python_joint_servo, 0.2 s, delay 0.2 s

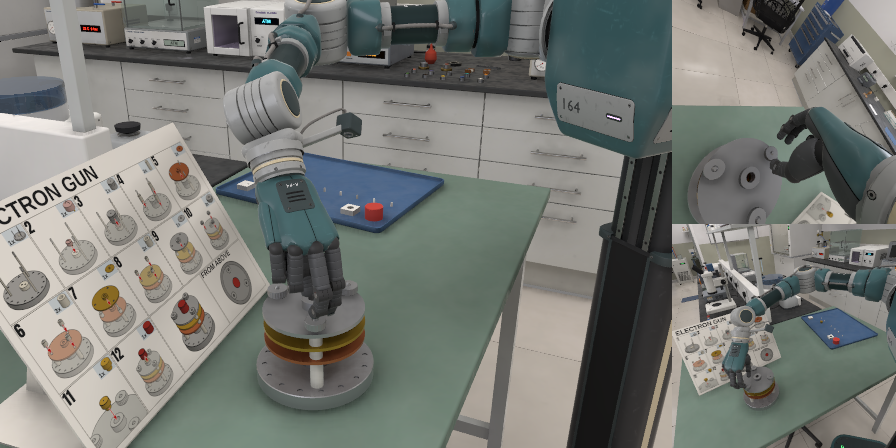R joints 90 28 -99 85 114 -50 -40, 549 54 148, 0 1 -100, 4 100 1, 32, tips 16 23 125, 24 71 126, 6 71 125, -10 40 66, -21 39 59. Torso joints 759. Base. Camera 805 635 523, -40 -82 -41, -90 44 -1
arm.servo_j([1.566, 0.486, -1.726, 1.492, 1.984, -0.871, -0.701])
arm.gripper.move(0.032)
arm.move_thumb(0.016, 0.023, 0.125)
arm.move_index(0.024, 0.071, 0.126)
arm.move_middle(0.006, 0.071, 0.125)
arm.move_ring(-0.010, 0.040, 0.066)
arm.move_little(-0.021, 0.039, 0.059)
torso.move(0.759)
base.move(0.000, 0.000, 0.000)

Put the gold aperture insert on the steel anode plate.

arm.servo_j([1.581, 0.491, -1.714, 1.497, 1.990, -0.890, -0.692])
arm.move_index(0.024, 0.071, 0.125)
arm.move_ring(-0.010, 0.041, 0.065)
